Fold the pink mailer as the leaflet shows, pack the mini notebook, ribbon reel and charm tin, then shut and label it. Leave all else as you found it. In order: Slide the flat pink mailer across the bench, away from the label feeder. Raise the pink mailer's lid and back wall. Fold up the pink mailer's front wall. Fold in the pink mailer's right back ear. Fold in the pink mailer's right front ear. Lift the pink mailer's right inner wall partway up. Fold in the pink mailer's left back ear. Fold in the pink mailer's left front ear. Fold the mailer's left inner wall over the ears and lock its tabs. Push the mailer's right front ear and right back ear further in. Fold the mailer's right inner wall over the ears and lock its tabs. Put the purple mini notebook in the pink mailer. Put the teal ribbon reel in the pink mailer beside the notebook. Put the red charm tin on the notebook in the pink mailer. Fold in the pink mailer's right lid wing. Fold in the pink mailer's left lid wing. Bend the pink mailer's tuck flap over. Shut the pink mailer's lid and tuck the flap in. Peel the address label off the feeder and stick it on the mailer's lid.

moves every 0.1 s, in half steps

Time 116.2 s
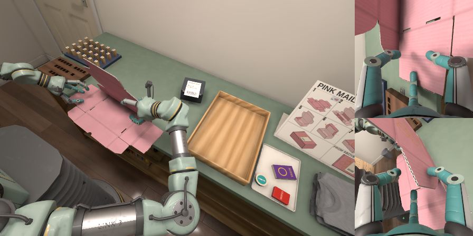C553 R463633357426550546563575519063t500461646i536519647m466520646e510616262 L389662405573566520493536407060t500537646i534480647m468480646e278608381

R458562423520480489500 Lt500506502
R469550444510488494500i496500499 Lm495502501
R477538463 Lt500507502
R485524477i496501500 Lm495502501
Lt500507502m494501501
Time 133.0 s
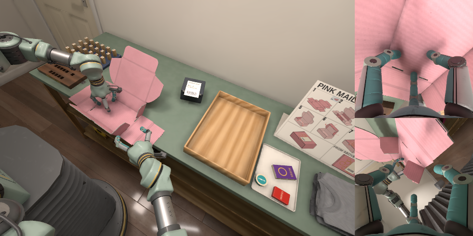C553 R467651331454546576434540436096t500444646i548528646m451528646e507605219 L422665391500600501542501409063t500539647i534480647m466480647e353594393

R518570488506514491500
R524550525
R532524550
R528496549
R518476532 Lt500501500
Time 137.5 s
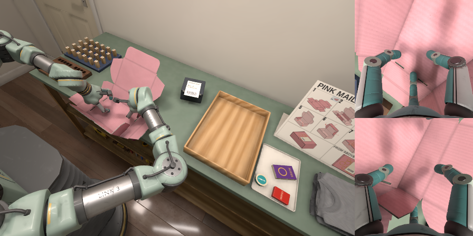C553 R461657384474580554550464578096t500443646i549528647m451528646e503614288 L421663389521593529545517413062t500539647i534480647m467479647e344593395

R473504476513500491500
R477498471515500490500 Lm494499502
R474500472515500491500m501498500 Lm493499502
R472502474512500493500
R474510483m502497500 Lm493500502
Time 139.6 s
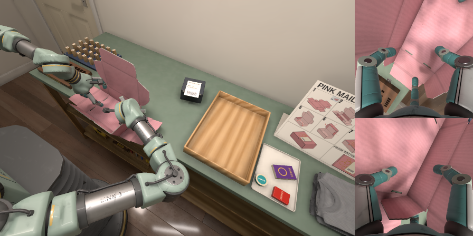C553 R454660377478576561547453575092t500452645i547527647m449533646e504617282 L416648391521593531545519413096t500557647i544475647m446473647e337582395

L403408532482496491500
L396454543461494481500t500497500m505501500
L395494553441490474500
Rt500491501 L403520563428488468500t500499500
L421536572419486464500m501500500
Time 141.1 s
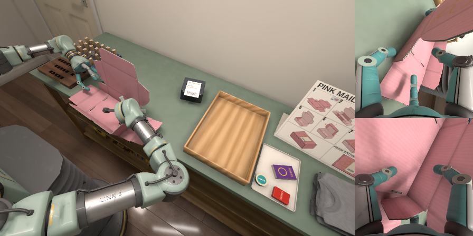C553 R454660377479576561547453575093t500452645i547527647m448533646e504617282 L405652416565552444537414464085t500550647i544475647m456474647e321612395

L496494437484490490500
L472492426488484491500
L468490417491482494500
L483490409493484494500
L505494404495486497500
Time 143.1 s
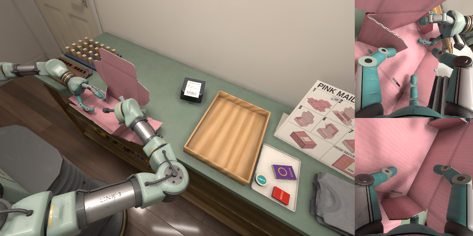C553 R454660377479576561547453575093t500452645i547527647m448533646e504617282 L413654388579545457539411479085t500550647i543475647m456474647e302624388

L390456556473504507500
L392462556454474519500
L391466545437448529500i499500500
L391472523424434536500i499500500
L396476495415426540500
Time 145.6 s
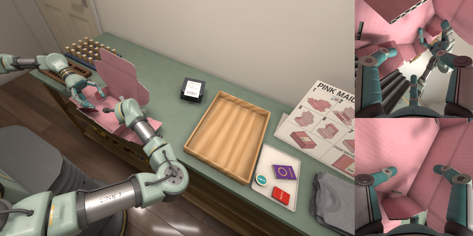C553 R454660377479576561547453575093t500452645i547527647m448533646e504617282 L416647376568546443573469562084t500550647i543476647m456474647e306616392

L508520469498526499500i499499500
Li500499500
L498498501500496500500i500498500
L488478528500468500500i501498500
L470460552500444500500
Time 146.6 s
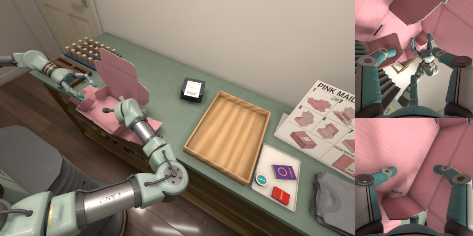C553 R454660377479576561547453575093t500452645i547527647m448533646e504618282 L407641386583546468548469582085t500550647i543474647m456474647e290611387

hold
L498498499500498500500
hold
L500498500
hold
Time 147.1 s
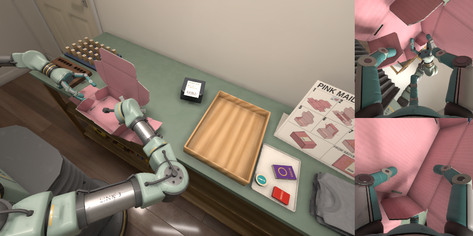C553 R454660377479576561547453575093t500452645i547527647m448533646e504618282 L407641386583546470547469583085t500550647i544475647m456474647e289611387

L487500503500498500500
L454500509502494499500
L419504516507488498500
L393508519509482498500
L383518521511480497500
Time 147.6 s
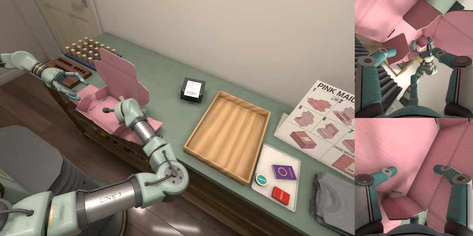C553 R454660377479576561547453575093t500452645i547527647m448533646e504617282 L397642388585546475542467584085t500550647i544475647m456474647e280610382

L381530518511478497500
L388544518513476497500
L403562514513476497500
L425574511513478499500
L454582509511480499500
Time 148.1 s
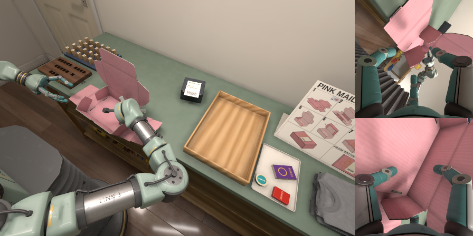C553 R454660377479576561547453575093t500452645i547527647m448533646e504618282 L375653392589546494527458587085t500550647i544475647m456474647e262607368

L483574518509484498500
L513552537504488499500
L528522549e535520530
L527494540
L517472523500502500500
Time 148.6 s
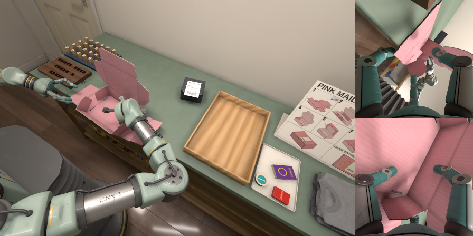C553 R454660378479576561547453575093t500452645i547527647m448533646e504617282 L377660399589545501521456587085t500550647i544475647m456474647e264611369

L506454508498510499500
L504436501494516498500
L513418506488518499500
L526406511473510499500
L541402515445488504500i499501500
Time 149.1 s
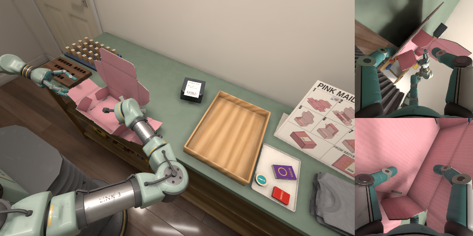C553 R454660378479576561547453575093t500453645i547527647m448533646e504617282 L380646400589544490528464589087t500550647i545473647m456474647e266608372

L547408517421466508500i498502500e540464537
L551424509408450513500e532448533
L550442505403440514500e532426533
Re496518499 L549464496405436516500i496502500e535414530
L544482491408436521500e542412530
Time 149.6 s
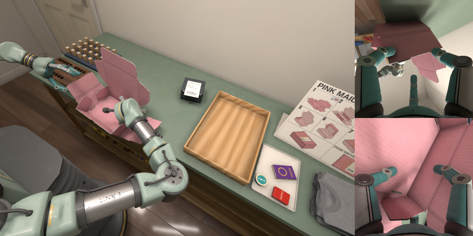C553 R454660378479576561547453575093t500453645i547527647m448533646e504617282 L389634402589545492499518598086t500550647i546475647m456474647e273598379

L540500488406438525500i496502500e550412530
L538522481400438533500i496501500e564416533
L537542479401448538500i497500500
L537552479413472539500i498499500
L529558470432504523500i500498500
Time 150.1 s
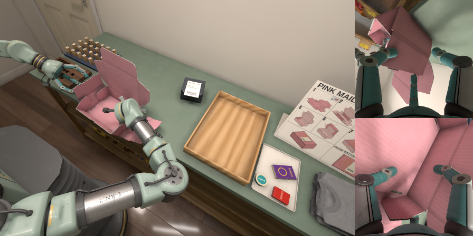C553 R454660378479576561547453575093t500452645i547527647m448533646e504617283 L397640398579560487456569558083t500550647i540477646m456474647e285584385

L505560452457532497500i501498500
L482562435479540476500i502498500
L468560434502526469500i503498501
L468556440513502474500i503498500
L478548444514476485500i502499500
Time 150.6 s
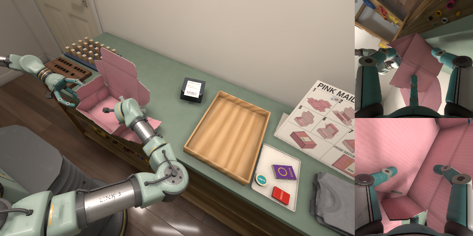C553 R454660378479576561547453575093t500452645i547527647m448533646e504617282 L395651388581550469474578557085t500550647i543475647m456475647e284600385

L490534452508458492500i501500500
L507516467502450494500m501500500
L518500486496456493500
L529490508495474488500
L533488525497492487500
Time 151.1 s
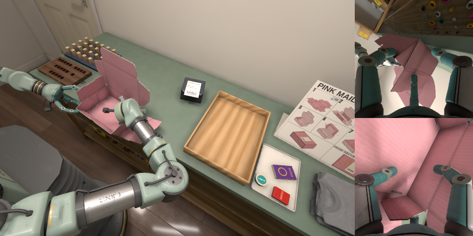C553 R454660378479576562547453574093t500453645i547527647m448533646e504617282 L396655383589545493464579549084t500550647i544475647m457477646e282594385

L533488532506510485500m500498500e498584493
L531486533514520485500
L522488527515520490500m499497501
L514490516m498496501
Lm498495501
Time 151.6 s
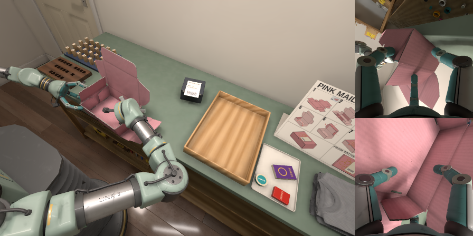C553 R454660378479576562547453574093t500453645i547527647m447533646e504617282 L400653388591539487475578557085t500550647i546474647m457477647e281607383

L505496503502502499500i497501500
Li496501500
L504498501m499495500
L506496502502504501500i495501500
L512492501514522502500
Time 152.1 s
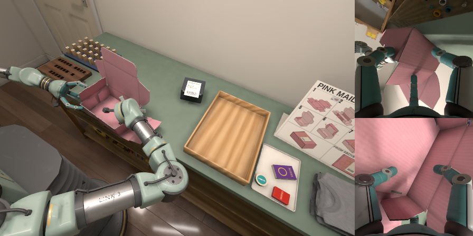C553 R454660378479576562547453574093t500453645i547527647m447533646e504617282 L401653388591539486476578558087t500550647i546474647m456475647e281608383

L523488500528546503500i495502500
L529484499540566504500i494502500
L533484499544574507500
L533490499532554519500m502498500
L529498499518526532500
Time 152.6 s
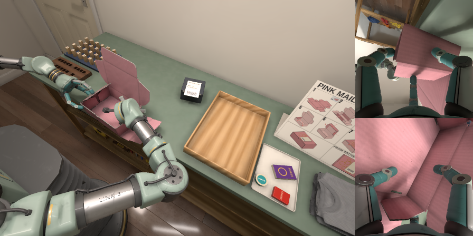C553 R454660378479576562547453574093t500453645i547527647m447533646e504617282 L405652387579549463497562578087t500550647i544473647m455472646e292608388

L525508498502502548500i495504499m502500500
L520514495490488561500
Re495516503 L516510486473468571500i496504500m501502501e584402526
L510502478459448578500m501503501e588392519
L505488474446442587500m501504501e591402514
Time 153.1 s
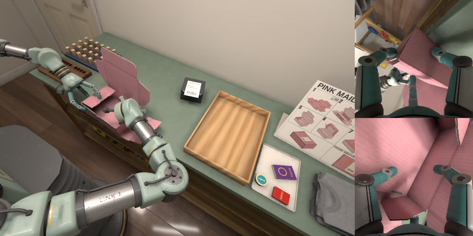C553 R454660378479576562547453574093t500453645i547527647m447533646e504617282 L408654384558573464460564565085t500551647i542477646m457471647e306593394

L502472478439450591500m501505500e605420509
L509468496446466577500m501505500e610444506
L520474518465480555500i499499500m500506500
L534488536492490529500i502498500
L541502548518496511500i503498500
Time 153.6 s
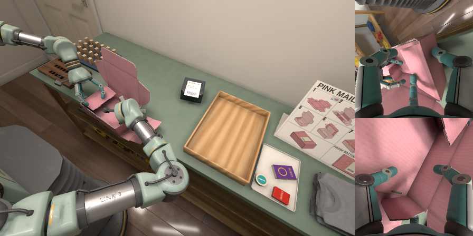C553 R454660378479576562548453574093t500453645i547527647m447533646e504617283 L411650385534582453424553538081t500551647i541476646m459475647e325581395

L537524541537500500500i503498500m498504500
L526544528550500497500i502499500m497503499
L510544515554502514500
L497532512556504540500m496502500
L488522513552502559500e626420461
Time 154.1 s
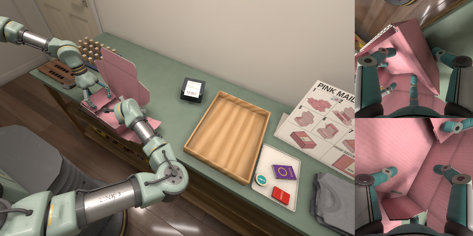C553 R454660378479576562548453574093t500453645i547527647m447533646e504617282 L414658391524595482421530553084t500551647i543475646m457476646e334574394

L482518514551500565500m497502500e631442458
L474520520541500554500m497502500e596478472
L464522526529500539500e553506489
L461516529e514514502
L462506525508498510500m498502501e492510506
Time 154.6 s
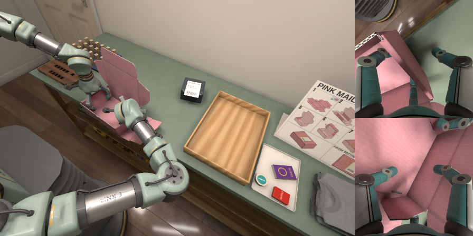C553 R454660378479575562548453574093t500453645i547527647m447533646e504617283 L409661395495600504418494557088t500551647i544471646m456471646e350567389

L467498522
L470494519501498504500m499508501
L475492518i500508501m501509501
L478490513i501510501m502512501
Li501511500m502513500
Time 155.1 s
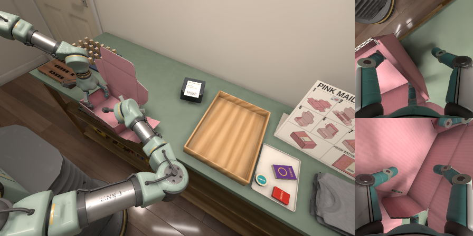C553 R453660378478575562548453574091t500454645i547527647m449533647e504618283 L405660398493600505418492556091t500550647i543467647m455466647e348567389

Li501513500m503515500
L488494505i501513500m503516499
Li500511500m503516499
Li500512499m503517498
Lm503515498
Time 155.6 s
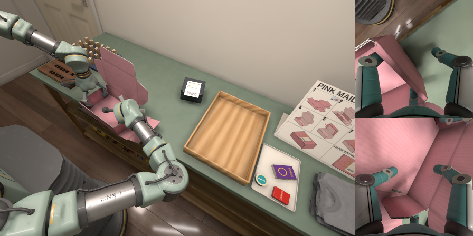C553 R453660378478575563548453574091t500454645i547527647m449533647e504618283 L405660398493600505418491556086t500550647i544474647m455473647e347566389

Lm503515498
L493486511509500490500m503515498e474502505
L492476521522502481500i500509499e450500509
L494462521534502472500m503515498e436488508
L498450514542502466500e432486507
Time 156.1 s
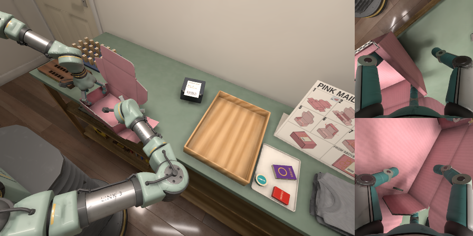C553 R453660378478575563549453573089t500456645i547527647m450531647e504618283 L405657400501599516418492557085t500551647i545477647m456475646e342566390

L500442508545496464500i498506499e439490504
Rm500498500 L501440504544490468500e449496505
L498452506531486475500e465506505
L494472507519484482500e478514506
L492496508509486490500e485530510
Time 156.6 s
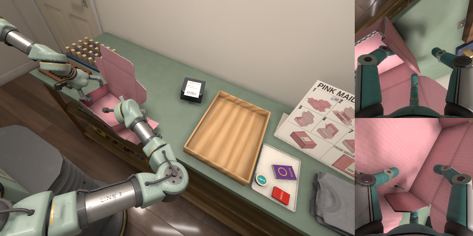C553 R453660378478575563549453573088t500456645i547527647m449530647e504618283 L405649402515591539414493550080t500551647i545480646m458484645e334565391

Rt500488502m504497500 L493518502503490495500i497499500m498509499e492546514
Rt500486502i502501500m502498500 L496532501501494498500i498501501m498492502e498554516
Rt500483502 L498538499498496501500i498500501m498489502e500550515
Rt500481502m502499500 L500534500495498503500i499499501m497492501e506540510
Rt500479501m503499500 L498538499490498506500i499498500m499491501
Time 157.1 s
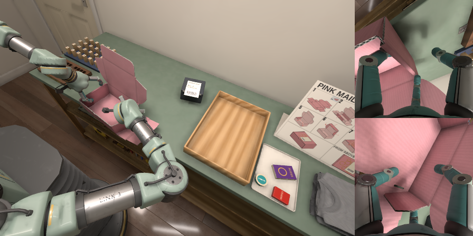C553 R453660378479575563548452573089t500455646i548528647m450529647e504618283 L405653402516590540412495547085t500551647i543478647m450483645e333573393

Rt500477501 L499536502490500508500i499498500m503491502
Rt500475500m503499500 L498532501i501498500m507490503
Rt500473499 Li501498500m512490504
Rt500471499m503499500 Lm516491504
Rt500470498m503499500 Li501499500m520492504
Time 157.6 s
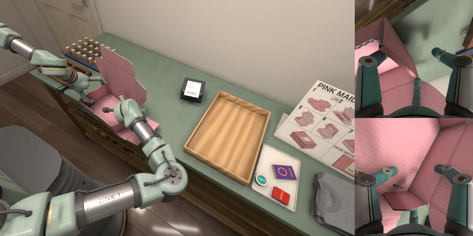C553 R454659378479575563548452573090t500453646i548528647m451528647e504618283 L405654402517590540411496546092t500550647i543475647m442479644e332575394

Rt500468497 Lm522492503
Rt500467496 L499526498m524492503
Rt500466496 Lm526491502
Rt500466496 Lm528491502
Rt500466495 Lm529491502
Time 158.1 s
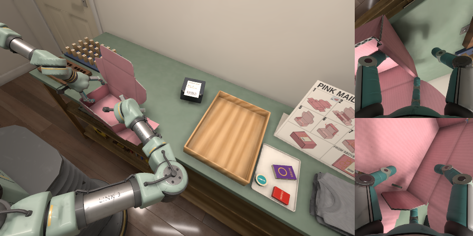C553 R454659379479574564548451573091t500450646i548528647m452528647e504618283 L405654403517590540411497546090t500550647i543475647m445478646e332575394

Rt500466495m499500500 Lm531491501
Rt500466495 Lm532491500
R498520491t500462494i503502500m496502500 Lm533491500
R501488490t500461493 Lm535490499
R507450487t500461493m497502500 Lm536490498
R526428480503506505500t500467492 Lm537490498
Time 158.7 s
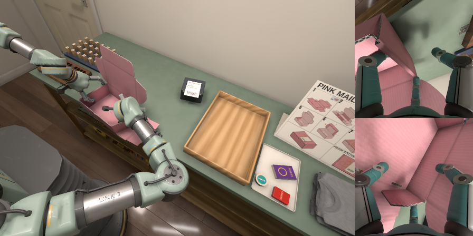C553 R454656378479575562548452574113t500424644i551529647m449529647e505616283 L405653403518590541411497545089t500550647i543475647m448477646e331575394

R547412471511512513500t500485495 Lm539489497
R565402459517518521500t500505502 Lm538491497
R572402449518520527500t500520506i501500500 Lm539491496
R575402445518522527500t500526507 Lm540491495
R573402445516520527500t500521504 Lm541492495
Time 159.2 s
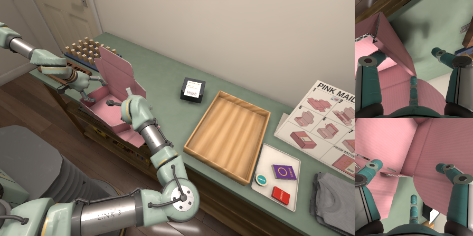C553 R465638370477567571562454563111t500428645i551530647m449530647e510610267 L406653403518590540411497545088t500550647i544475647m453469646e331575394

R555414448509518521500t500512502 Lm538497494
R533430453499516518500 Lm508504499
R503448451483526524500t500502500 Lm478507504
R477462446468538535500 Lm472506504
R457478451455552544500 Lm477504502
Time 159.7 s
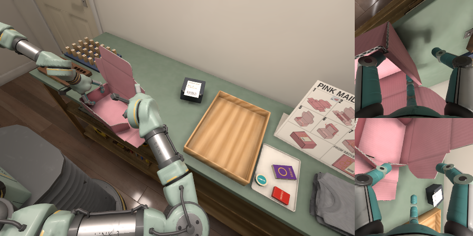C553 R472625361478565572579468553103t500440647i552530647m449530647e512604256 L405657402513592536412494547079t500551647i544475647m468472646e334576394

R445492458447564550500 Lm487503500
R439508473445574552500
R437518487443582551500 Lm498501500
R439524503442588547500
R444528514443590543500
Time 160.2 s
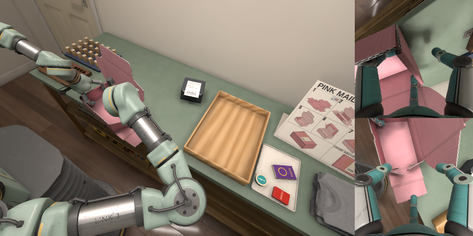C553 R462627355483581556598508518103t500440647i552530647m448530647e511600270 L405657402513592536412494547085t500551647i544475647m456475647e334576394

R453530523447590536500
R462528525453586529500
R471526525461572521500
R477520523471556515500
R483514516483536510500
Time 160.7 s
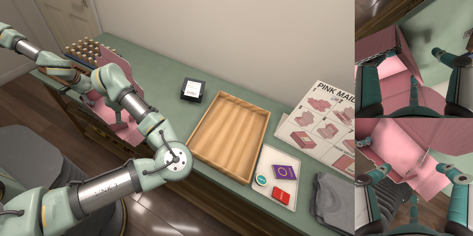C553 R454634360490594533585526454103t500440647i552530647m448530647e504598290 L405657402513592536412494547085t500551647i544475647m456475647e334576394

hold
hold
hold
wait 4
R499496496
hold
